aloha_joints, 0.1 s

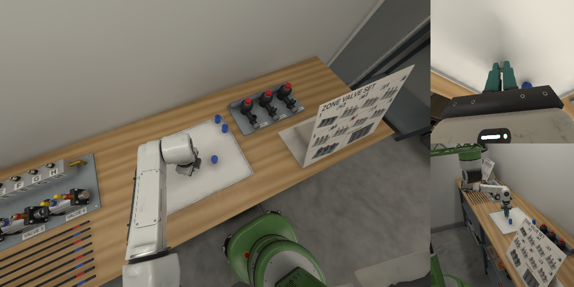R joints -91 61 108 101 -57 -80 114, 655 192 42, 0 0 -100, 75 -67 0, 11. Torso joints 594. Base. Head -28 68. Camera 493 168 629, 33 -18 -93, -47 -88 0
[-1.590, 1.064, 1.890, 1.761, -1.001, -1.395, 1.994, 0.11, 0.594, 0.000, 0.000, 0.000, -0.490, 1.187]

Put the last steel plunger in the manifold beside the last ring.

[-1.594, 1.098, 1.859, 1.814, -1.036, -1.437, 1.974, 0.00, 0.594, 0.000, 0.000, 0.000, -0.490, 1.185]
